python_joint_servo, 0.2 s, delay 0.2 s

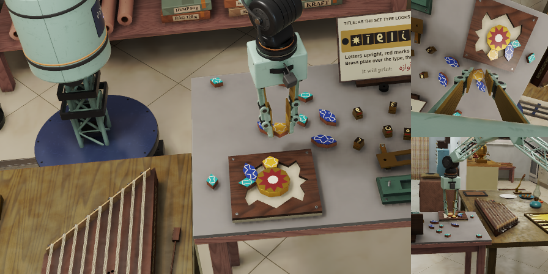R joints 48 56 69 1 56 32, 675 -719 86, -1 2 -100, -99 -16 0, 37. Torso joints 149. Camera 600 -1916 1257, -6 71 -70, 99 -2 -11
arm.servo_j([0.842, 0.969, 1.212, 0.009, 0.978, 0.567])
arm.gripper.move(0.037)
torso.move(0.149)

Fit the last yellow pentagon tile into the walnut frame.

arm.servo_j([0.921, 1.087, 0.945, 0.003, 1.109, 0.410])
arm.gripper.move(0.031)
